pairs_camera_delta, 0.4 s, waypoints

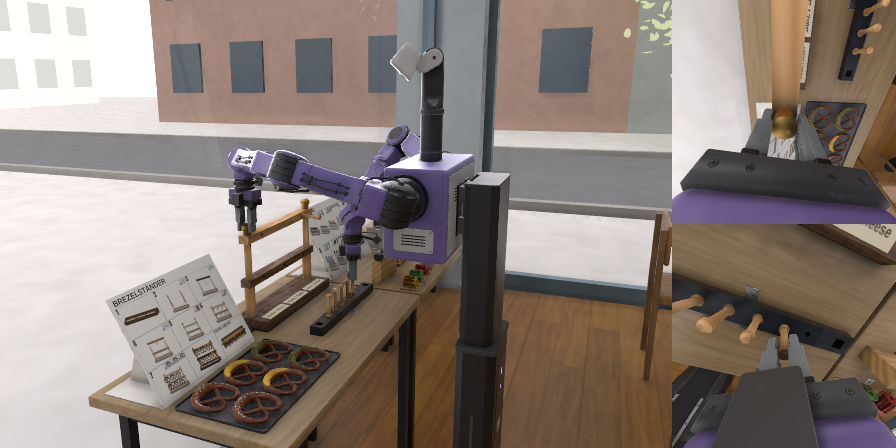R 57 182 2105, 1 97 25, -10 -24 96, 17. L -280 10 1875, 1 97 24, 84 12 -52, 33. Base. Camera 792, -1 -97 -24

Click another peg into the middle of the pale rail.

R: position x=-35 y=-60 z=+4 rotation rx=+12.5 ry=-18.2 rz=+4.8 grip=-17 | L: position x=+0 y=+0 z=+1 rotation rx=+0.0 ry=+0.0 rz=+0.1 grip=-33 | base forward=+0 left=+0 turn_left=+0.0
